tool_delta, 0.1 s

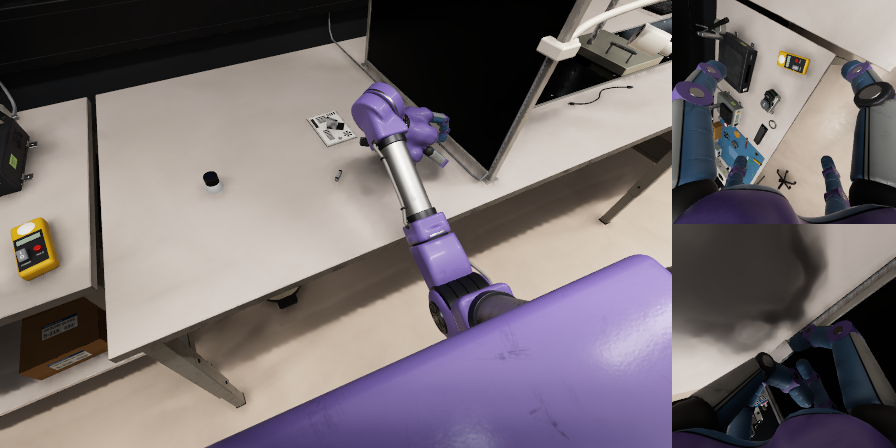R 245 561 664, 61 70 38, 59 -72 38, 0, tips 0 34 120, 25 0 167, 0 42 179, -25 0 167. L -557 240 188, -38 82 42, 92 34 18, 195, tips 0 110 179, 110 0 179, 0 -110 179, -110 0 179. Camera 601, 0 80 60, 100 0 0

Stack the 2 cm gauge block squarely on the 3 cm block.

R547493473499509492500t500500500i493500496m500500500r507500497 L500500500500500500500
